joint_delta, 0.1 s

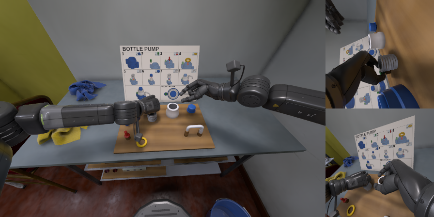R joints 112 64 -103 119 -100 24 -96, 506 -108 165, 0 82 -57, 100 0 0, 13, tips 15 27 125, 15 66 126, 7 44 75, -10 40 66, -21 39 60. L joints 95 35 -98 113 29 -52 13, 567 40 45, 71 21 -67, -29 96 -1, 8, tips 16 -29 125, 16 -60 126, 6 -45 63, -10 -43 57, -22 -42 51. Torso joints 197. Base. Head -3 37. Camera 152 -5 462, 70 -4 -72, -5 -100 1

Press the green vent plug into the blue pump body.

R500500500500500500500499t500500500i500500500m500500500r500500499l500500500 L529502509504548493482512t500509499i499488499m500503504r500500504l500501503 B500500500 E499500
